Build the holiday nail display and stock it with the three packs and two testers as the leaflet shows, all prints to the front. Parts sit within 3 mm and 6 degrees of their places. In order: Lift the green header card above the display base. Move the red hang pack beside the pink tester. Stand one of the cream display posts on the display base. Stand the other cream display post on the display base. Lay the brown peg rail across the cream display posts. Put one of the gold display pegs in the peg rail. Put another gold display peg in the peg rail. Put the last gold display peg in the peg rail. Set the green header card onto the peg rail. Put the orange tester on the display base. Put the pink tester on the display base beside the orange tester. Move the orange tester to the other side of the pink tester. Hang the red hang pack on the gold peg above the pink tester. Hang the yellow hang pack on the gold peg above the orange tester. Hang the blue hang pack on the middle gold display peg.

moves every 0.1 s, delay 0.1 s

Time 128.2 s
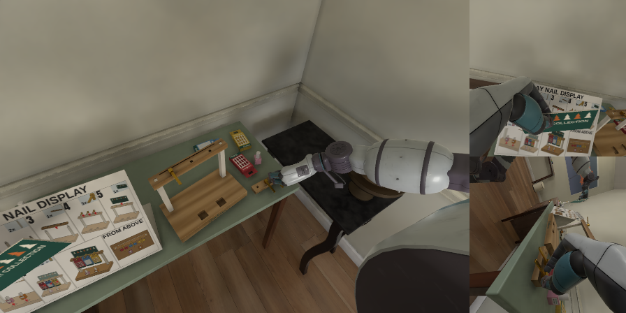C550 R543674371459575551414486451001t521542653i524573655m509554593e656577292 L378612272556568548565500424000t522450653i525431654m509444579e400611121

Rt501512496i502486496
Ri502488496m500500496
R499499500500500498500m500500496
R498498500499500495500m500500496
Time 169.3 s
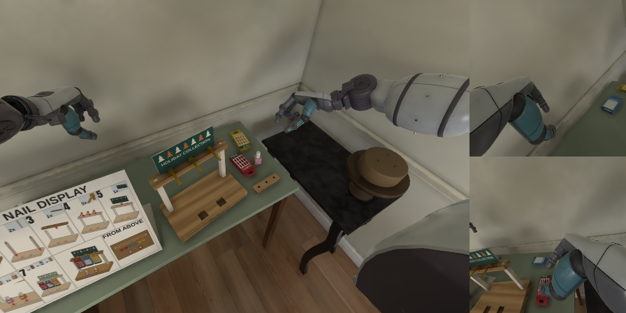C550 R546623393434565463451501587018t521531653i522585655m509554593e656558301 L402596359503596529509529405018t521469653i523414655m509445592e343576222

L460510489501516510500e491481468
L461509491501516510500
L461512491500516509500
L462514491499516509500
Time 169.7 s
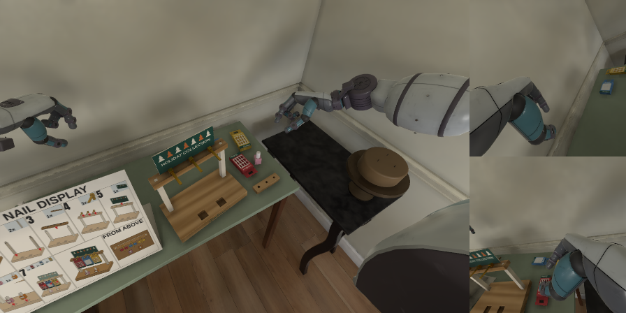C550 R546623393434565463451501587018t521531653i522585655m509554593e656557301 L384599355496595531482530406018t521469653i523414655m509445592e339568208

L463516492499517509500
L464517493500517509500
L465519493500516509500
L466520493499516509500
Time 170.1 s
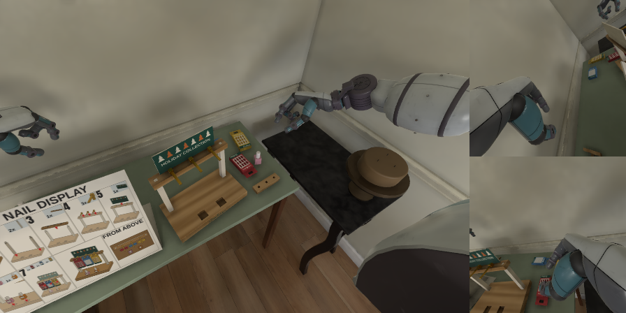C550 R546623393434565463451501587018t521531653i522585655m509554593e656557301 L368605351490594532456525414018t521469653i523414655m509445592e338564202

L465521493499517509500
L465521493500517509500
L466523493500517509500
L466525492501517509500e502507503
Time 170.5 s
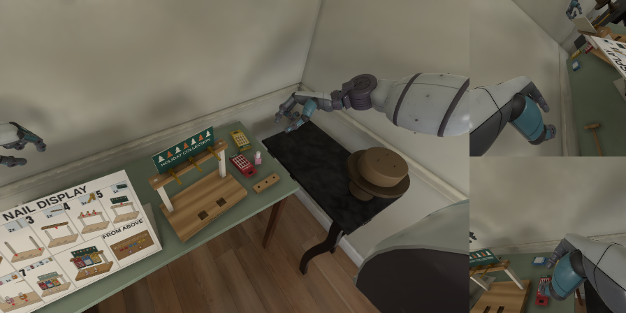C550 R546623392434565463451501587018t521531653i522585655m509554593e656557301 L353614348486593535434517427018t521469653i523414655m509445592e338566200

L466525491502517509500e502506503
L466526490503516509500e502508502
L467529489504516508500e503512502
L467530487506516507500e503514502
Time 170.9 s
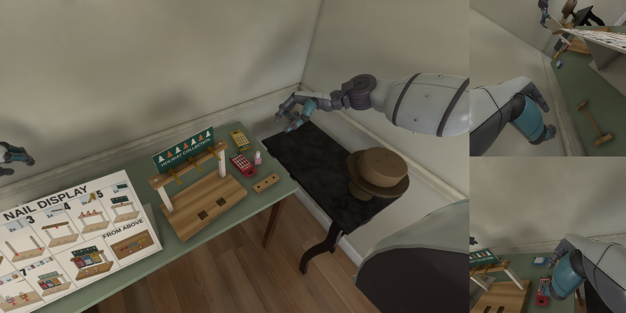C550 R546623393434565463451501587018t521531653i522585655m509554593e656558301 L338625345484589542416510447018t521469653i523414655m509445592e339569202

L468530486508516505500e504515500
L471533484509516504500
L472534484510515504500
L473534485511514503500
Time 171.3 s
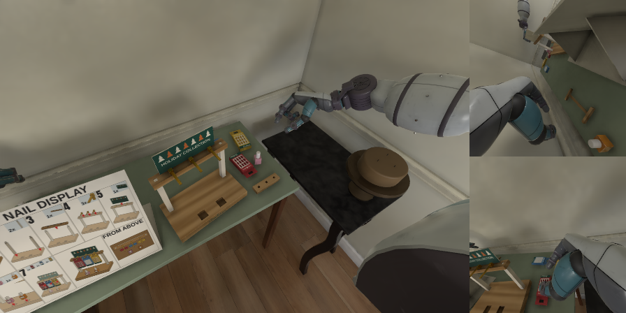C550 R546623392434565462451501587018t521531653i522585655m509554593e656558301 L325638339489583555405508469018t521469653i523414655m509445592e341576202

L477537487510512502500
L481536491509510501500
L489532498505506501500e508516517
L497527503e505510514
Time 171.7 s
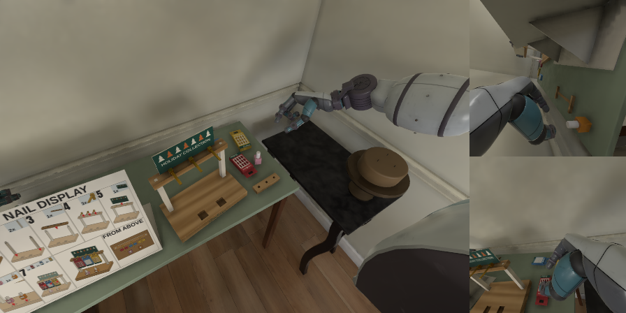C550 R546623393434565463451501587018t521531653i522585655m509554593e656557301 L315652334499573569401509489018t521469653i523414655m509445592e345586206

L500514504
hold
L500499500
hold
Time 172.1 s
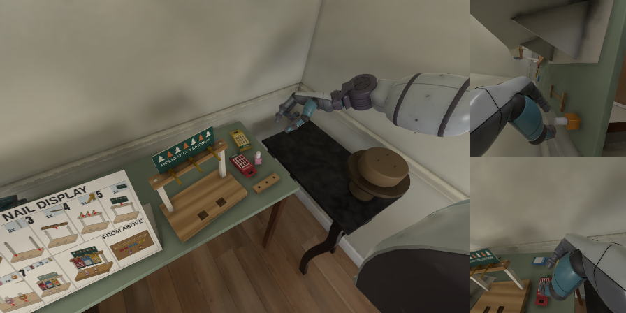C550 R546623392434565462451501587018t521531653i522585655m509554593e656557301 L314659335499572570401508491018t521469653i523414655m509445592e346589210

hold
L500501500
hold
hold
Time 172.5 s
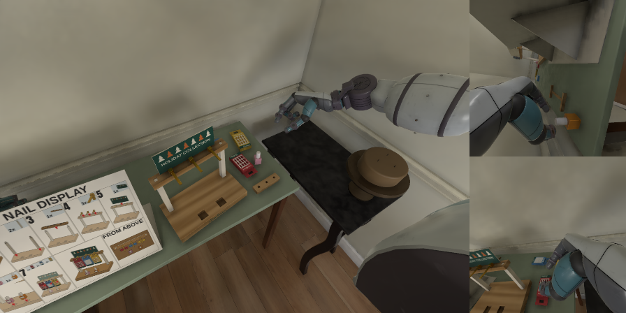C550 R546623392434565462451501587018t521531653i522585655m509554593e656557301 L314659335499572569401508491018t521469653i523414655m509445592e346589210

L498507502501500500500
L496515503
L497518505501501499500
L497514505
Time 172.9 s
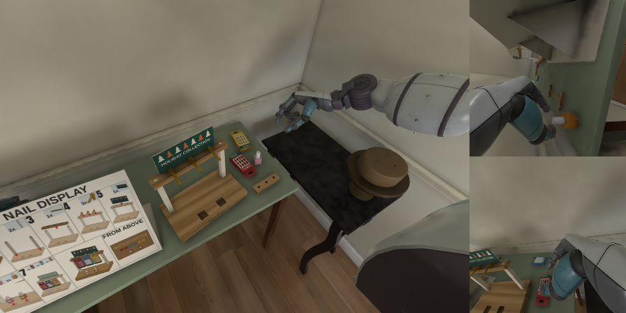C549 R546623393434565463451501587018t521531653i522585655m509554593e656558301 L313662336499571570401508491018t521469653i523414655m509445592e347591213

L499512504
L500509503
hold
L500501500
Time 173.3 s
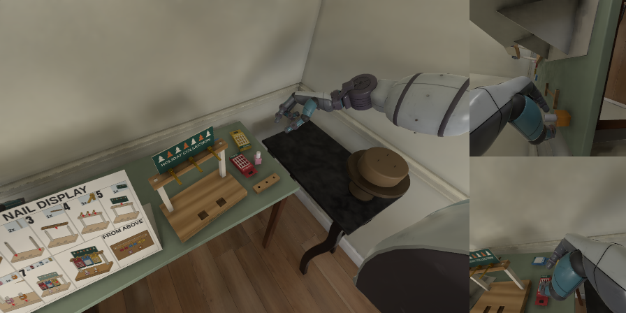C550 R546623392434565462451501587018t521531653i522585655m509554593e656557301 L313668338501571570401509492018t521469653i523414655m509445592e349594218

hold
hold
Lt500499500i500501500
Lt500496500i500504500
hold
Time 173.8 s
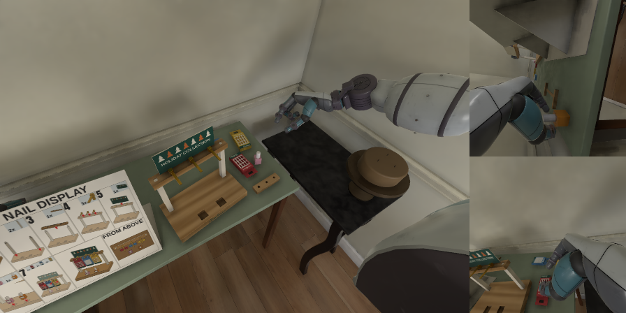C550 R546623392434565462451501587018t521531653i522585655m509554593e656557301 L313668338500571570401509492018t521469653i523414655m509445592e349594218

Lt500497500i500504500
Lt500497500i500504500
Li500504500
Lt500497500i501504500
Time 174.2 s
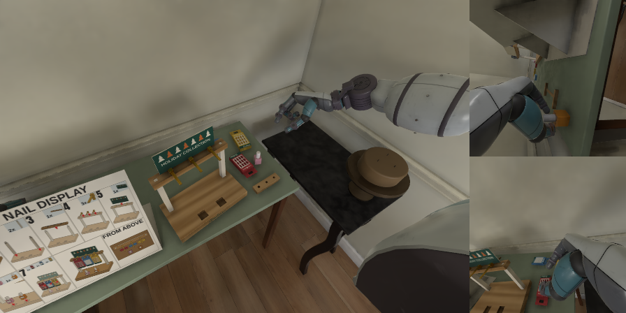C550 R546623392434565462451501587018t521531653i522585655m509554593e656557301 L313668338500571570401509492012t521465653i523419655m509445592e349594218

Lt500497500i501504500
Lt500497500i501504500
Lt500497500i500504500
Lt500497500i500504500
